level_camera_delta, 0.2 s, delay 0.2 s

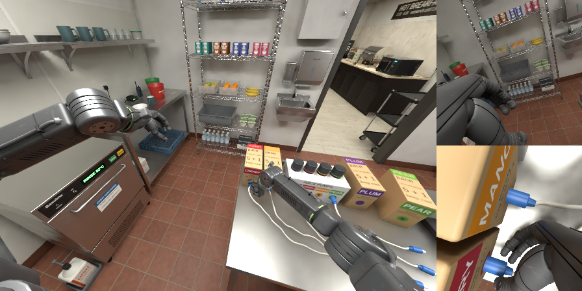R 175 624 478, -57 57 59, 54 80 -25, 25, tips 10 19 104, 20 58 106, 5 56 105, -8 36 48, -18 35 44. L -170 254 398, 38 90 22, 9 21 -97, 32, tips 13 -17 104, 20 -62 105, 5 -62 105, -8 -34 55, -18 -33 50. Base. Camera 683, 0 61 80, 100 0 0

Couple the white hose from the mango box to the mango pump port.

R512476479500500500508t502497499i500506500m500506500r500499505l500498504 L516535488498504500501t500500500i500500500m500500500r500500500l501500500 B500500500
